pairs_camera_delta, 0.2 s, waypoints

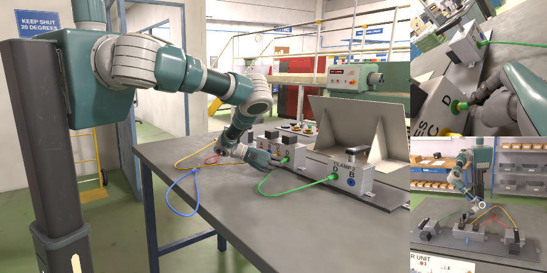R 288 95 1029, 84 25 48, 42 25 -87, 0, tips 15 39 124, 24 47 125, 7 55 126, -10 40 63, -21 40 57. Base. Camera 415, -2 -97 -26

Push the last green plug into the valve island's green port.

position x=+8 y=-2 z=+4 rotation rx=+0.4 ry=+0.0 rz=-0.4 thumb thumb_x=+1 thumb_y=+10 thumb_z=-3 index index_x=-1 index_y=-2 index_z=-1 middle middle_x=-1 middle_y=-6 middle_z=-2 ring ring_x=+0 ring_y=+0 ring_z=+0 little little_x=+0 little_y=+0 little_z=+0 | base forward=+0 left=+0 turn_left=+0.0
